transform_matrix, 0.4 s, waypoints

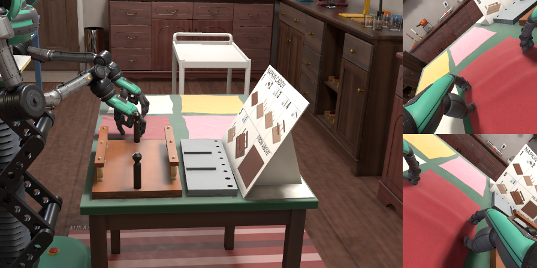R 356 52 778, -2 4 -100, 100 -8 -3, 43, tips 14 37 124, 21 94 126, 4 95 125, -10 38 59, -21 37 55. L 372 254 778, -2 -4 -100, -100 7 2, 41, tips 12 -37 124, 21 -91 126, 4 -95 125, -10 -38 58, -21 -37 55. Base. Camera 385 -1682 1406, 12 93 -34, 99 -12 3
right matrix: 0.076 0.997 -0.024 0.356 0.996 -0.075 0.037 0.052 0.035 -0.027 -0.999 0.778; gripper: 0.043; thumb: 0.014 0.037 0.124; index: 0.021 0.094 0.126; middle: 0.004 0.095 0.125; ring: -0.010 0.038 0.059; little: -0.021 0.037 0.055
left matrix: -0.067 -0.997 -0.025 0.372 -0.997 0.068 -0.042 0.254 0.044 0.022 -0.999 0.778; gripper: 0.041; thumb: 0.012 -0.037 0.124; index: 0.021 -0.091 0.126; middle: 0.004 -0.095 0.125; ring: -0.010 -0.038 0.058; little: -0.021 -0.037 0.055
base: 0.000 0.000 0.000

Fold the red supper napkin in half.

right matrix: 0.076 0.997 -0.024 0.358 0.996 -0.075 0.036 0.051 0.034 -0.027 -0.999 0.773; thumb: 0.013 0.037 0.124
left matrix: -0.068 -0.998 -0.008 0.373 -0.997 0.069 -0.042 0.254 0.042 0.005 -0.999 0.772; middle: 0.004 -0.094 0.125; ring: -0.010 -0.038 0.059; little: -0.020 -0.037 0.055
